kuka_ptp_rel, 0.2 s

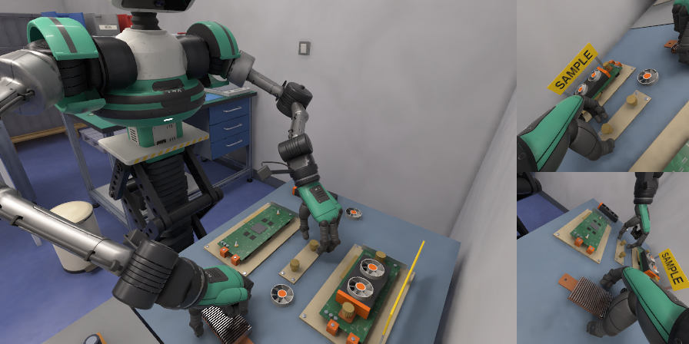R joints 79 52 -98 79 123 -53 -76, 499 -212 15, 0 0 -100, 10 99 0, 73, tips 15 3 125, 23 91 126, 6 91 125, -10 40 66, -22 39 60. L joints 61 33 -77 95 35 -62 53, 538 46 31, 0 0 -100, -97 26 0, 38, tips 15 -20 124, 24 -73 126, 6 -73 125, -10 -40 66, -22 -39 60. Torso joints 316. Base. Camera 753 -405 471, -57 67 -47, 76 66 1

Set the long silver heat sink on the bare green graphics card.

R: GRIP(61.7)
R: SET_thumb({thumb_x -0.1, thumb_y 6.8, thumb_z 0.0})
R: SET_index({index_x -0.7, index_y -7.2, index_z 0.1})
R: SET_middle({middle_x 0.0, middle_y -8.7, middle_z 0.0})
L: PTP_REL {A1 -0.04, A2 0.03, A3 -0.01, A4 0.09, A5 -0.06, A6 -0.02, A7 0.07}
L: GRIP(23.9)
L: SET_thumb({thumb_x -0.1, thumb_y -9.3, thumb_z 0.0})
L: SET_index({index_x 0.0, index_y 9.2, index_z 0.0})
L: SET_middle({middle_x 0.0, middle_y 8.7, middle_z -0.1})
